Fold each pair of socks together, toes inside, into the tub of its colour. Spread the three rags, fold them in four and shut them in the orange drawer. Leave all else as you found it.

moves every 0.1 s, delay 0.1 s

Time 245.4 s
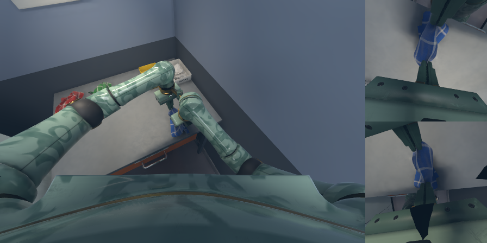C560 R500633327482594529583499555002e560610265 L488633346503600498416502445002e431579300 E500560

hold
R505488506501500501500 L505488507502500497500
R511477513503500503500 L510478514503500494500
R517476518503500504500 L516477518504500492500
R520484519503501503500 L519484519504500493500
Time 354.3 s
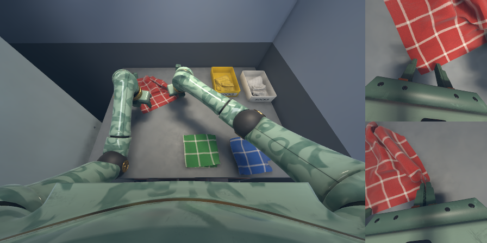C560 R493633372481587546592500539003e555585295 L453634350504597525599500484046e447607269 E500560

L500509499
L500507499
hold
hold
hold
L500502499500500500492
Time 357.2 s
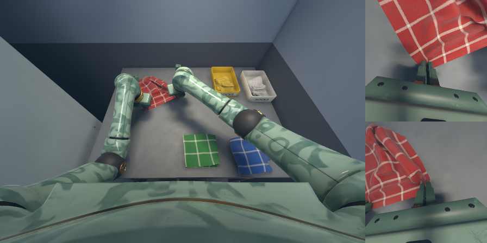C560 R492633372481587546592500539003e555585296 L454638351504596526599500484005e445608268 E500560

L499503499499500500495
hold
hold
L499503499500500501500
hold
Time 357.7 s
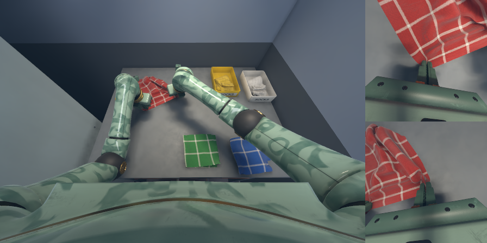C560 R492633372481587546592500539003e555585296 L454638351505597526599499484002e445608268 E500560

hold
hold
hold
R504489502502501500500 L502489504503501500500
R508478504503502500500 L504476510506501499500
R511471505504502500500 L507466514508502499500
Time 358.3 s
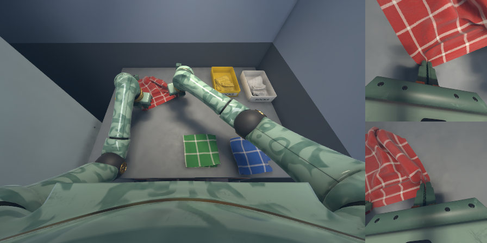C560 R494630373481586548592500538003e556585295 L455634352505596529599500484002e445608268 E500560

R511471504504502500500 L508466513509502500500
R512470505504502501500 L509464514509501500500
R513469505504502501500 L509465515509501499500
R514467506505502501500 L511463518509502498500e501491514
R516467506505502501500 L512463518509502498500
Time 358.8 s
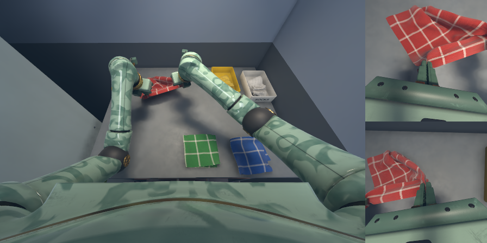C560 R500614375481582554594498535003e562584297 L459616360507590543598501481002e448605273 E500560

R517466506505502501500 L513462519510501498500
R519464506505502501500e516492505 L516461521510501498500
R520463507506502501500 L517461521510501499500
R520463507506502501500 L517461521509501498500
R519462507505503501500 L516460520510501498500
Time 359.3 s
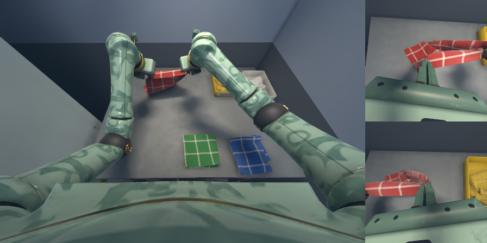C560 R509596379481576563595497532003e570581299 L467596371510581558598502479002e450598282 E500560

R518463507505503501500 L515461519510501498500
R517463508505502501500 L515461517509501499500
R516464508505501501500 L514463515507501499500
R515464508505502500500 L514464514506501499500
R514464507505502500500 L513463514507501499500
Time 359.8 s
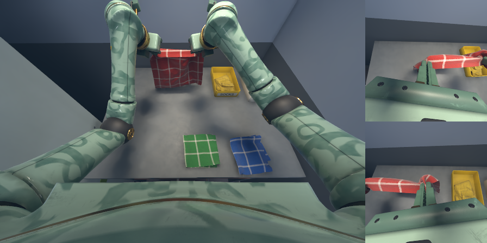C560 R518576383482569570596497529003e575575302 L474576380514571569598503478002e453589291 E500560

R513464507504502501500 L513464513507500500500
R512466507504502501500 L512466511506500500500
R507478505 L507478506504500499500
hold
R500498500
